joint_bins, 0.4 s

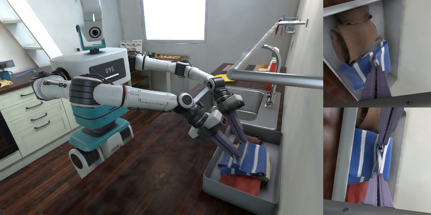R joints 99 9 -116 65 -114 41 161, 731 -11 997, 70 18 -69, 70 3 72, 3. L joints 76 30 -78 68 -101 39 -65, 731 92 994, 61 -48 -63, 73 2 69, 3. Torso joints 397. Base. Camera 823 -566 1444, -52 73 -44, 83 55 -6

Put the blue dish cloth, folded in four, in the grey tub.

124 129 129 131 132 131 127 0 128 129 123 134 122 136 145 10 128 128 128 128
